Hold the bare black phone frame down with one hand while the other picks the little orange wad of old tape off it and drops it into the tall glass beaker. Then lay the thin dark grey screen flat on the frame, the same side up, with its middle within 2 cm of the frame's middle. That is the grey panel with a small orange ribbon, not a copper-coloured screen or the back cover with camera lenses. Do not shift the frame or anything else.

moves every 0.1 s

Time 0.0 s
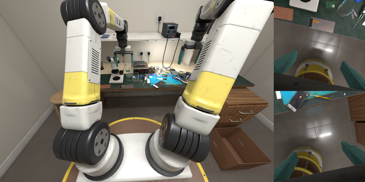C541 R587580408500600500600500505110e561499324 L472596431500600500600500505110e456511345

R499499499 L499499499500500500496
R499502501500498500500 L503502500501501499500
R498506504500496500493 L509507503503503499485
R496513509500491499500 L520514508505507498500
R494520515500486499487 L532522514507510496488
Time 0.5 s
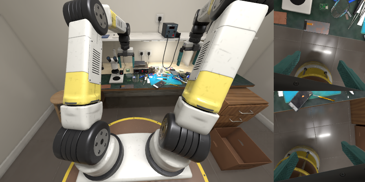C541 R586584412501600500599499515109e561500327 L478600434503600505600497498085e457512346

R493525519500483499500 L538527517509512495500
R493528521499482499492 L541529518510513495488
R493528520499482499500 L542528518511514494500
R493527521500482499495 L542529517511514494488
R492527520500482499500 L541528517511514494500
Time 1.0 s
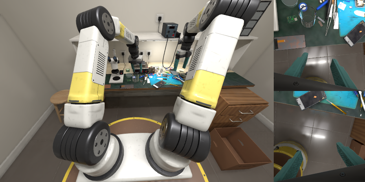C542 R583598422502600499590499544087e563509339 L499615443514597519596491474059e461518351

R492527521500482499494 L542528518511514494488
R493527521500482499500 L542528518511514494500
R493527521500482499495 L542528518511513494488
R493528521500482499500 L542528517511513494500
R492528521500482500494 L542528517511514494489
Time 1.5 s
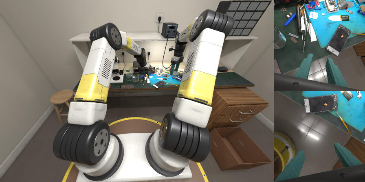C542 R579615436504600499567498574069e564520351 L525632454532589532584490446025e465530361

R493527520500482499500 L542528517511514494500
R493527520500482499495 L542528517511513494488
R492527521500482499500 L542528517511514494500
R493527521500482499494 L542528517511514494488
R492527521500482499500 L538527515511513494500
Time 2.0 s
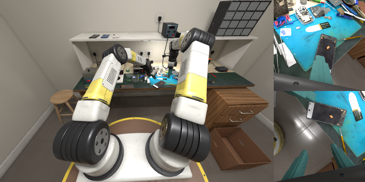C542 R575631447506600499537499593059e564535362 L548648463549578538566495425000e468553371

R493527521500482499495 L533525512511513494500
R493527521500482499500 L524524510508510495500
R492528521500482499494 L515523507505506497500
R493527520500482499500 L508521503503503498500
R493526519500482499495 L504518501502502498500
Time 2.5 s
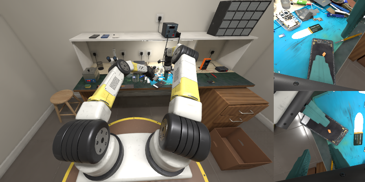C542 R572646459507600500504500600043e560554372 L558661468559571538555499416000e471575376

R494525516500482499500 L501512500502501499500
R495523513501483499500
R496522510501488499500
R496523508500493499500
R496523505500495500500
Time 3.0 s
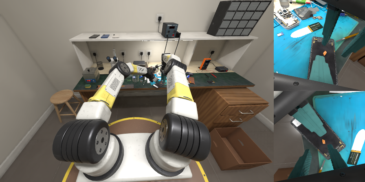C542 R569660466508600501480501598043e555575378 L558664468559571539554500416000e471579376

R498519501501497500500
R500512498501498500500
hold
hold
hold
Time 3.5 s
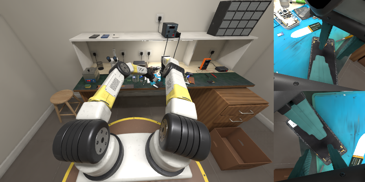C542 R569664467508600502478500597043e554581379 L558664468559571539554500416000e471579376

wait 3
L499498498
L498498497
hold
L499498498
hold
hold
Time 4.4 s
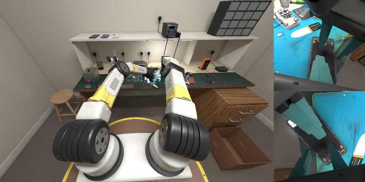C542 R570664467508600502478500597043e554581379 L558663467559571539554500416000e470578376

R498499497500503500500
R499499498501506500497
R499499498502511501500
R500498498502515501500 L499499498500501500500
R500498499502517501500
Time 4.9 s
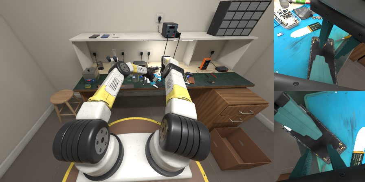C542 R570664468507600503493498600040e553583379 L558663467560571538554500416000e470578376

R499499499503517502496 L499499499500501500500
R499499499503518502500
R500498499503518502500 L499499498500502500500
R499500499502518502500
R500498499502518501496 L498499499500502500500
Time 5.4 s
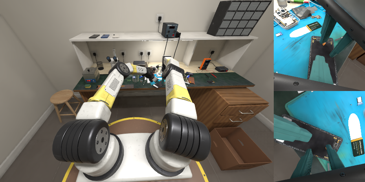C542 R570664470505600505527494596036e554584379 L558664467560571536552500414000e470580376

R499499498503518501500 L499498498500502500500
R500498498503518502500 L498498498500502499500
R501498498503518502500 L499498498500503499500
R499500500502517502496 L498500499500503500500
R500498500503517502500 L499499498500503500500
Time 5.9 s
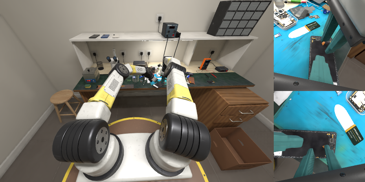C542 R571664471504600508558491581028e555581379 L558664467562571533548500412000e469582376

R499499499503518502497 L499499498501503500500
R501497499503518501500 L499499497501503500500
R499499500502518501500 L499499498500503500500
R499499500502518502500 L499499498500504500500
R500499500503517502500 L499499498500504500500
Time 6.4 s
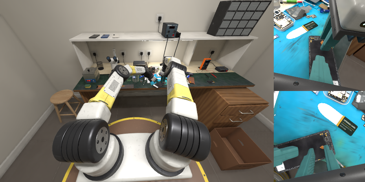C542 R571665472504599511580490559025e556578378 L558664467564571530543500410000e469585376

R501498500503517502500 L499499498500503500500
R500498500503518502500 L499498498500503500500
R500498500503518501500 L499499497500503500500
R500498500502518501500 L498499497500503499500
R500499500502518502500 L498499498500503499500
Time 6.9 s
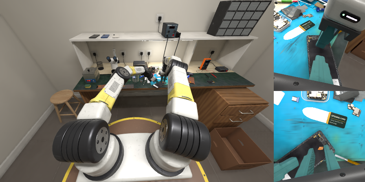C542 R572664473505599515596491525025e556575378 L558664467566571526537500407000e470588376

R501500500503518502500 L498499498500502500500
R501498500503518502500 L500499498500502500500
R500498500503518502500 L499499498500502500500
R500499500502518501500 L499499498500502500500
R500498500502517501500
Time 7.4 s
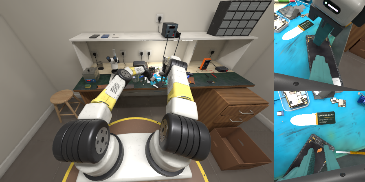C542 R573665475507598517599495490025e555574378 L557664467567571523533499405000e473591375

R500499501503517502500 L499498497500501500500
R501499500503518502500 L498499497500501500500
R501499500503518501500
R500498500502516501500
R500498499502512501500 L499498498501501500500
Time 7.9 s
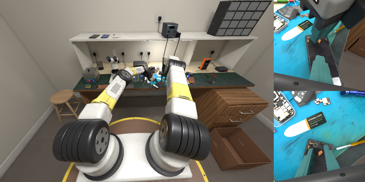C542 R573665476510598519591499459025e554574378 L557664467567571522531499405000e473592375

R500499498501508501500
hold
hold
hold
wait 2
R499498497 L498498497
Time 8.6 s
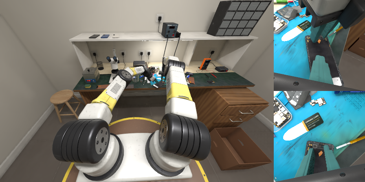C542 R574665476510598519588500452025e553575378 L557664467567571522530500405000e474592375

R498497496 L498498496
R498497496
hold
hold
R499499497 L499499498
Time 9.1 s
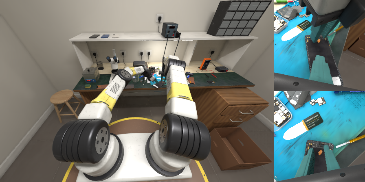C542 R573664476510598519588500452025e553573378 L557664466567571522530500405000e473591375

L499502498
R499498498 L499505498
L499506498
L499506497
L499505497
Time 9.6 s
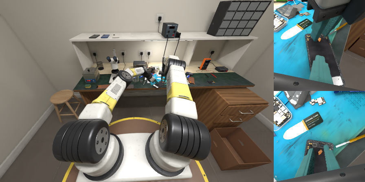C542 R573664476510598519588500452025e554573378 L557666467568570522531500405000e474594375

L499505497499500500500
L499504497
L499503497
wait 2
R500501498 L499502497
R500503499
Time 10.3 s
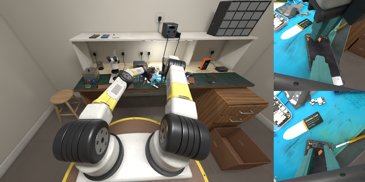C542 R573665476510598519588500452025e553573379 L557666467568570521530499405000e475595375

R500505499501500500500
R500506500
R501505500
R500505499500500499500
hold
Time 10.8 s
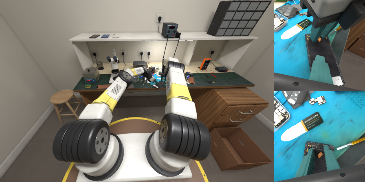C542 R574667477511597520588500452025e553577379 L557666467568570521530499405000e475594375

hold
R500502498501500500489
hold
hold
hold
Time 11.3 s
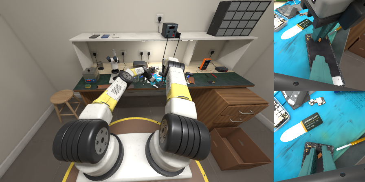C541 R574667477511597520588500452014e553576379 L557666467568570521531499405000e475595375

R498502498500500500495
hold
hold
hold
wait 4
R498501497
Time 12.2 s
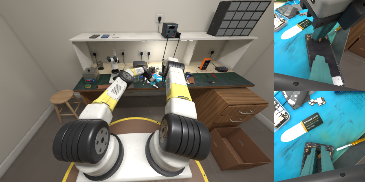C542 R574667477511597520588500452010e553577379 L557666467568570521531499405000e475595375

R498495497
R498489497
R499484498
R499484498
R499490498
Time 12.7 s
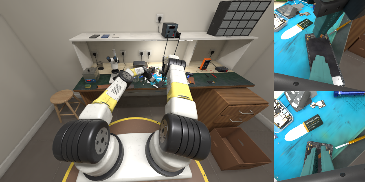C542 R574662477511597520588500452010e553572378 L557666467568570521531499405000e475594375

hold
R499499498
hold
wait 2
R496492499
R491483500
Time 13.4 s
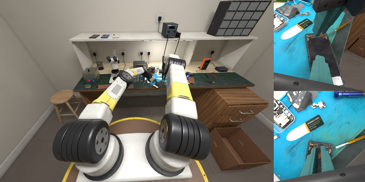C542 R573660477511597520588500452010e553571378 L557666467568570521531499405000e475594375

R482471502501501500500
R475463503
R468459503501500499500
R464460502502500499500
R459463500502500499500
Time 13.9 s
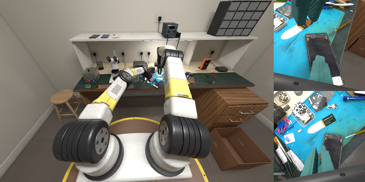C542 R557640479512597523587500452010e545559377 L557666467568570521530499405000e475594375

R457467499501500499500
R455471498501500499500e478489498
R453475498501501499500
R451478499502501499500
R450481501502500499500
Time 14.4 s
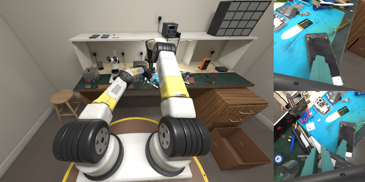C542 R532626479514596525587500451010e532549375 L557666467568570521531499405000e475594375

R450486504504501497500
R449492507507501496500
R449498510509501495500
R452504513510502494500
R454514514511503494500
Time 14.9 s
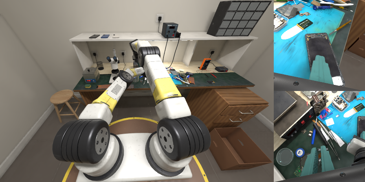C542 R505625485523590538586500448010e513554374 L557666467568570521531499405000e475595375

R458521511512502494500
R470532503508501495500
R483538496504500498500
R495533493
R500521492501500500500
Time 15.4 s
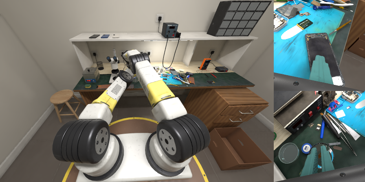C542 R494642486528584546585500447011e501563373 L557666467568570521531499405000e475594375

R502509495
R501502497
hold
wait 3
R501499499
R502499500
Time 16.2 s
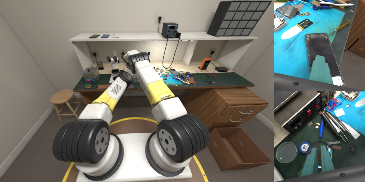C542 R494644485529584546585500447010e500562372 L557666467568570521531499405000e475595375

hold
R501500498
hold
hold
R500499498500500500509
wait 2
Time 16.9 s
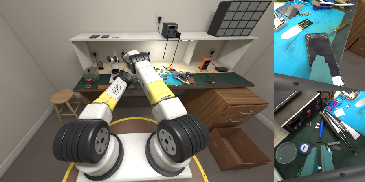C542 R494644486529584546585500447011e500563373 L557666467568570521531499405000e475595375

hold
hold
hold
hold
hold
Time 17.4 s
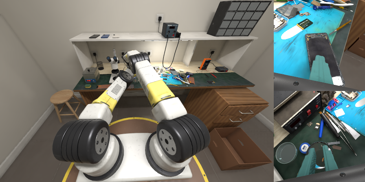C542 R494644486529584546585500447020e500563373 L557666467568570521531499405000e475595375

hold
hold
hold
R500491500
R500480501
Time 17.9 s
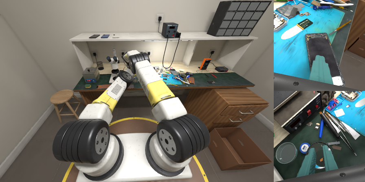C542 R494643486529584546585500447020e501563373 L557666467568570521531499405000e475594375

R502466501
R507455501500500500504
R518453500
R530459496500500500516
R542471493
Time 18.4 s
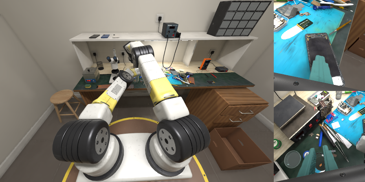C542 R502622487529584546585500447026e506550371 L557666467568570521531499405000e475595375

R549482491500500500520
R552492489
R552498488500500500509
R553502488e531483496
R553503488500500500509 L499501497
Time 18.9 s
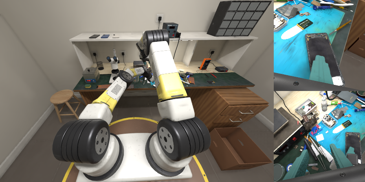C542 R530618482529584546585500447055e521534366 L557666467568570521531499405000e475595375

R553504488 L496496497
R552505488500500500509 L490489498500500501514
R552506488 L477480496500501502508
R552507488500500500509 L464478491500503502518
R551509489 L454485486500504502500
